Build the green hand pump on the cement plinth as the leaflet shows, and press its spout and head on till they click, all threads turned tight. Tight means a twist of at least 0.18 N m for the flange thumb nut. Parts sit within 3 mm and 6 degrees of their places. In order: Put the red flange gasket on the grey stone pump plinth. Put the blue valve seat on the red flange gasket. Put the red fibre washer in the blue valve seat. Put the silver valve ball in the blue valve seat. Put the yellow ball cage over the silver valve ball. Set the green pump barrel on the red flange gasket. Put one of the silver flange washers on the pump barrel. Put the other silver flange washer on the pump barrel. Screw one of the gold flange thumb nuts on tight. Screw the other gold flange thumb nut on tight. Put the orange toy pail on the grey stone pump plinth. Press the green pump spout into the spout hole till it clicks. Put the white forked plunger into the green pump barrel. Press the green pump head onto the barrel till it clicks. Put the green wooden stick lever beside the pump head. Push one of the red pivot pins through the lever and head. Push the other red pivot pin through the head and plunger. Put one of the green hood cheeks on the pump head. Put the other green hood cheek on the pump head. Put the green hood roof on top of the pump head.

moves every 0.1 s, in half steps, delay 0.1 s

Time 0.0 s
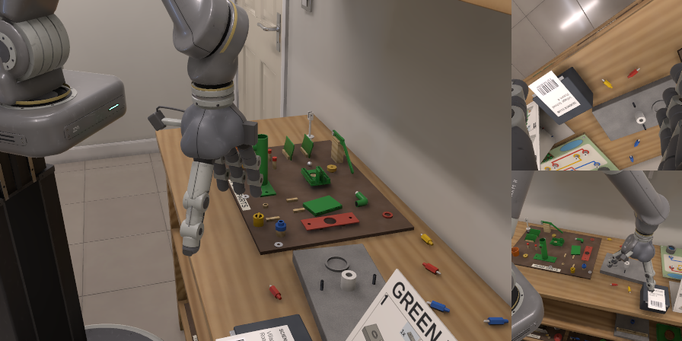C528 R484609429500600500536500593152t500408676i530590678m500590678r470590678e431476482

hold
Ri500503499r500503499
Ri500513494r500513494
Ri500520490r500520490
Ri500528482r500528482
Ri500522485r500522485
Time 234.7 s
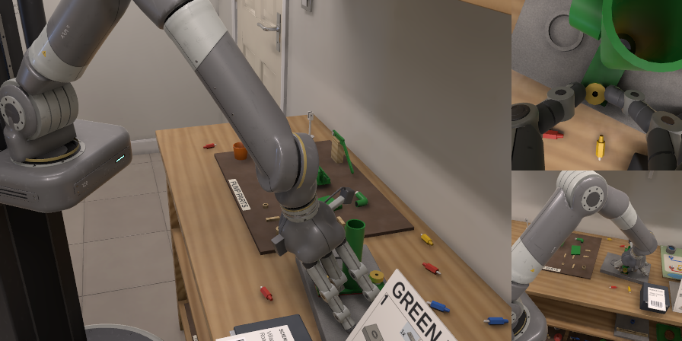C528 R530654442531594516534504406021t500475675i530616664m500519677r470612667e449520471

R502500498500452500500t500499500i500506495m500503501r500510492
R505502495500404502500t500505499i500507494m500494499r500508493
R505502495500390502500t500510497i500501499m500486495r500502498
R502500500500446500500t500514496i500495504m500481493r500496503
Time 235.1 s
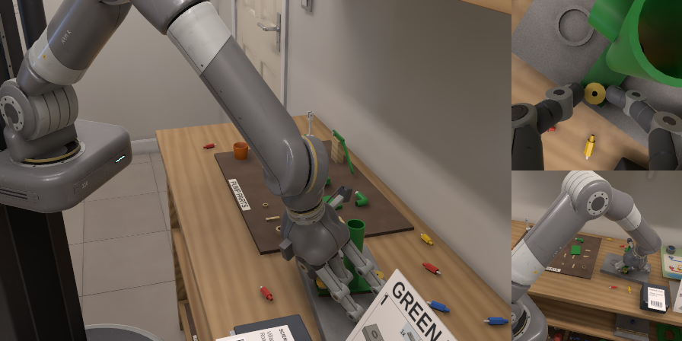C528 R530654442518594529580504439021t500475675i530621661m500519677r470620661e452527462

R498500500502540500500t500512496i500493506m500483494r500494504
R495500503500596500500t500506498i500499501m500493498r500500501e485458554
R495500505500608500500t500499500i500506495m500502500r500507495
R495500505500586500500t500498500m500502500
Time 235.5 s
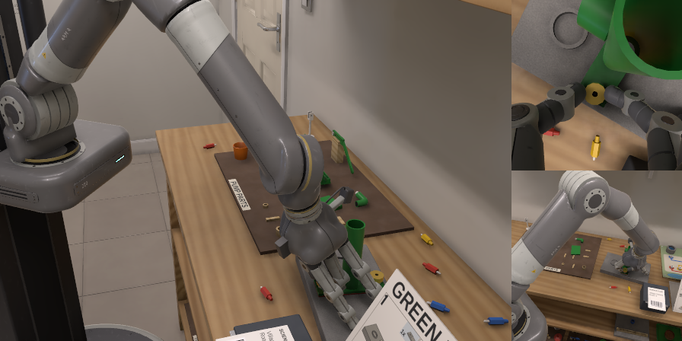C528 R530654442530594517540504408020t500475675i530616664m500519677r470615666e450521470

R496500501500544500500
hold
hold
Rt500501500
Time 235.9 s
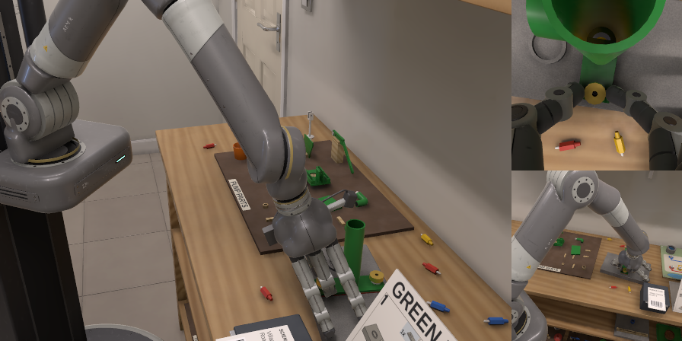C528 R529654442533594511521505402024t500473675i530619662m500520677r470618663e449519474

R500500502498480498500
R502502500491440498500t500501500
R503502497491408496500
R505502497495398497500
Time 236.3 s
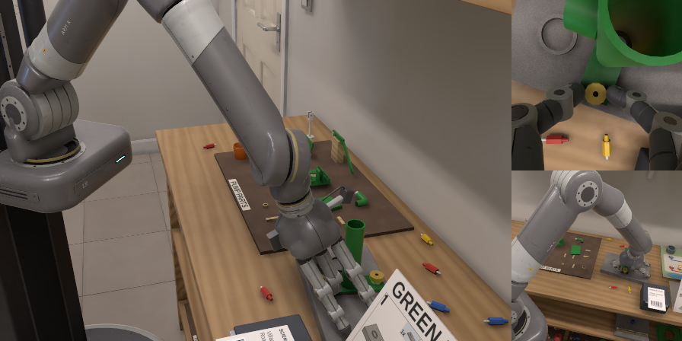C528 R530654442528594519558499418024t500474675i530619662m500521677r470618663e449522468

R503500497500416500500t500507498i500504496m500490497r500505495
R502500498500458500500t500517494i500501499m500476490r500502498
Rt500526489i500497502m500464482r500498502
Rt500523490i500494504m500468484r500495504
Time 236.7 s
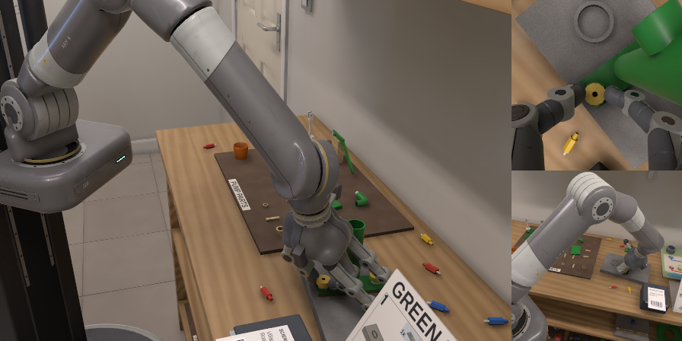C528 R530654442519594528584498446018t500476675i530617664m500518676r470617664e451527462

R500500500502520500500t500518493i500493505m500475489r500493505
R498498502500562500500t500512496i500494504m500483494r500491506
R497498505500592500500m500484494
R497500505500600500500t500515495i500501499m500479492r500494503
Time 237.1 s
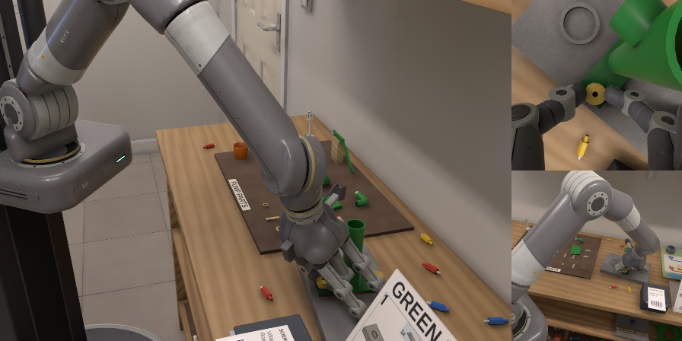C528 R529654442529594519557499418019t500477675i530604673m500519677r470608670e449522468

R499502504500586500500t500510497i500503498m500485494r500498501
R500502502498548500500t500502499i500503498m500496498r500502499
R500500502t500498500i500503498m500501500r500504498
R502500500500502500500t500497500m500502500
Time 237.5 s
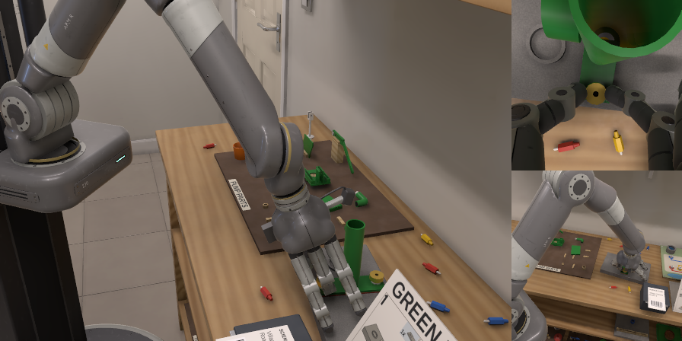C528 R529654443533594506520499402021t500476675i530602674m500520677r470608670e449518477

hold
hold
Ri500505497m500501500r500501499
hold
hold
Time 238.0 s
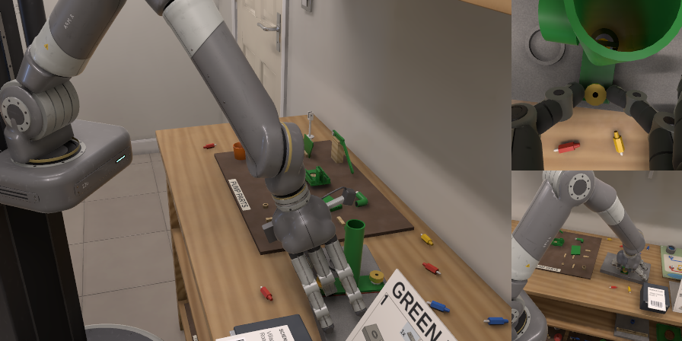C528 R530654443534594506520499402024t500474675i530603674m500521677r470609669e449518477

R500502498500466500500
R499502496502434500500
R501502494502422500500t500501500i500503498m500500499r500502499
R503500497502422500500i500505497m500501500r500504498
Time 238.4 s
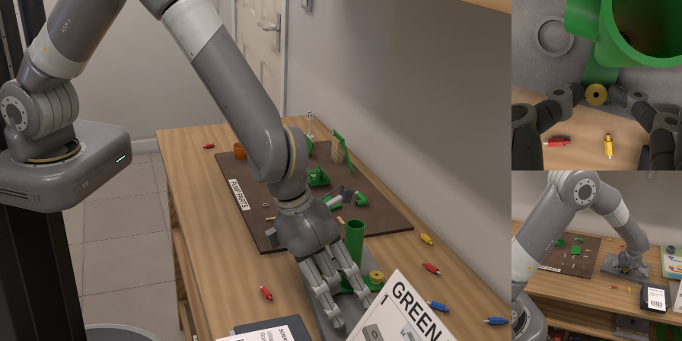C528 R529654442530594516550499413026t500474675i530607671m500522677r470610668e449521468

R504500499500424500500t500501500
R503502497500428500500t500498501i500516487m500499502r500512490
R502502498500456500500m500498501
Rm500498501
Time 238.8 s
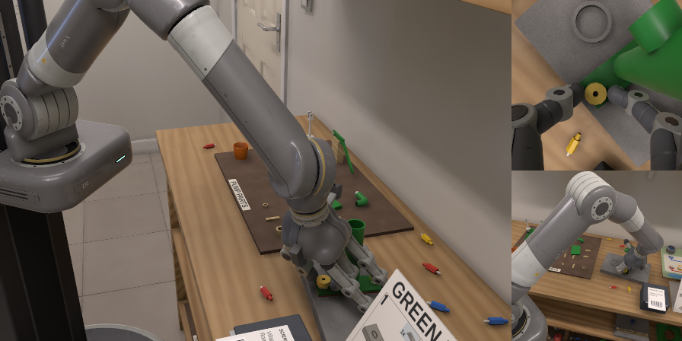C528 R530654442518594529588499452025t500473675i530616664m500522677r470616664e451528460

Rt500503500m500498500
R498502502502500502500t500512497i500497502m500486495r500501499
Rt500521492i500493506m500472487r500497503
R500502500t500523491i500492506m500468484r500493506
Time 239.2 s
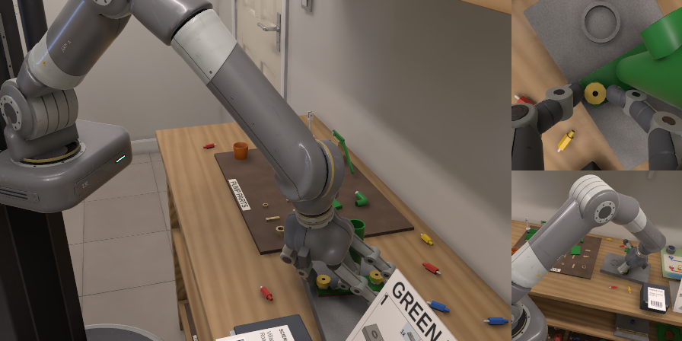C528 R530654442516594530589499454020t500476675i530622659m500519677r470621660e451528460

Rt500523490i500492506m500465482r500491507
R500500500500508500500t500518493i500492506m500473488r500491507
R498500500500540500500t500512495i500492505m500481492r500491506
R497500503500576500500t500509497i500492505m500485495r500494504
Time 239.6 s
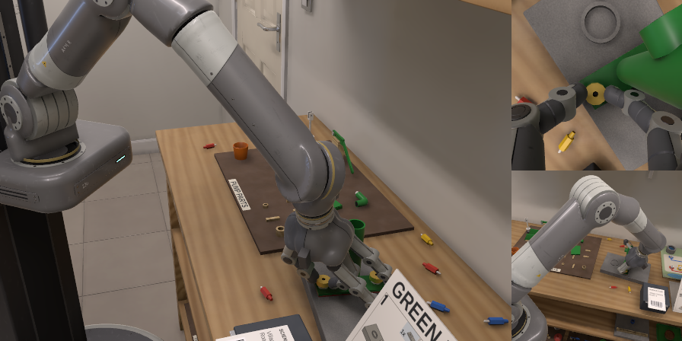C528 R530654442518594530586499449018t500477675i530613666m500518676r470612667e450526461

R495500503498592500500t500512496i500492505m500481493
R495500505498588500500t500511496i500495503m500484494r500498501
R499502504500554500500t500504499i500501500m500494498r500501500
R500504502500518500500t500499500i500505497m500500499
